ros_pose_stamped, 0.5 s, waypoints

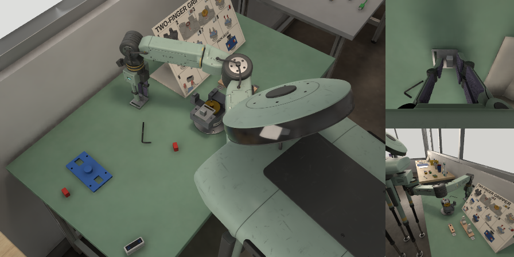R 790 -52 39, 0 0 -100, 27 -96 0, 28. Base. Camera -106 454 1173, 45 -39 -80, -65 -76 0
pose: {position: {x: 0.7904, y: -0.0517, z: 0.0390}, orientation: {x: 0.991, y: 0.137, z: -0.002, w: 0.002}}
gripper: {position: 0.0284}
base: {forward: 0.0000, left: 0.0000, turn_left: 0.000}

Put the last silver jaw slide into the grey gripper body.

pose: {position: {x: 0.7904, y: -0.0517, z: 0.0290}, orientation: {x: 0.991, y: 0.137, z: -0.002, w: 0.002}}
base: {forward: 0.0000, left: -0.0002, turn_left: 0.000}
